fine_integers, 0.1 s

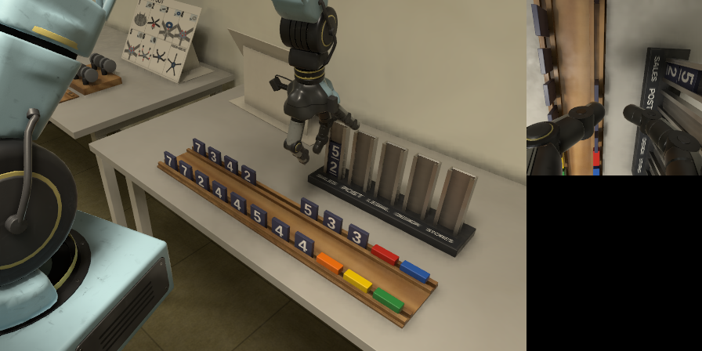R 685 -113 176, 12 -3 -99, 94 -32 13, 22, tips 0 -24 176, 30 125 157, 0 21 179, -30 124 157. Camera -118 -383 678, 74 36 -56, 43 -90 0
68491,-11306,17617,24713,17752,1230,2189,0,-2376,17593,3034,12468,15706,0,2142,17850,-3034,12434,15737

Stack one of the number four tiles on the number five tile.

64028,-10787,14703,24760,17784,1152,2178,0,-2370,17601,3034,12462,15717,0,2131,17855,-3034,12435,15637
